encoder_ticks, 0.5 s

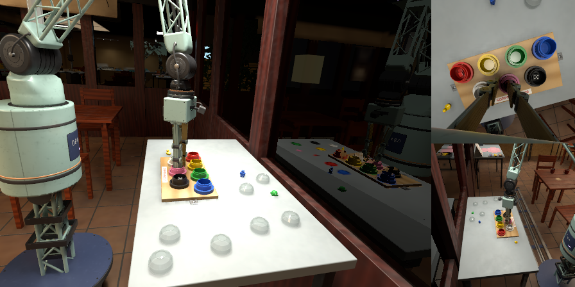R joints 26 42 128 -3 10 2, 562 -260 39, 0 -1 -100, -42 -91 1, 26. Torso joints 220. Base. Camera 482 -1079 385, 24 92 -31, 97 -23 7
2341,2522,3508,2018,2161,2065,26,220,0,0,2048

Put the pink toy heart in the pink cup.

2340,2520,3511,2028,2160,2057,26,220,0,0,2048
